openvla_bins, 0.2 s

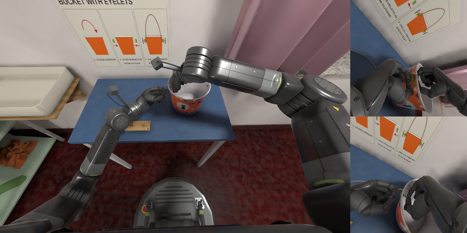R -5 -121 522, -22 51 83, -4 -86 51, 0, tips 17 39 107, 19 52 108, 7 44 67, -10 41 60, -22 40 54. L -34 -106 511, 98 -20 3, 15 61 -77, 0, tips 17 -36 106, 18 -59 108, 6 -43 74, -10 -40 66, -22 -39 59. Base. Head -2 47. Camera 490, 1 -54 -84

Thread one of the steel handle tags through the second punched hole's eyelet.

128 128 128 128 128 128 0 128 128 128 128 128 128 128 128 128 128 128 128 128 128 128 128 123 131 128 128 128 0 128 128 128 128 128 128 128 128 128 128 128 128 128 128 128 128 128 128 128 128
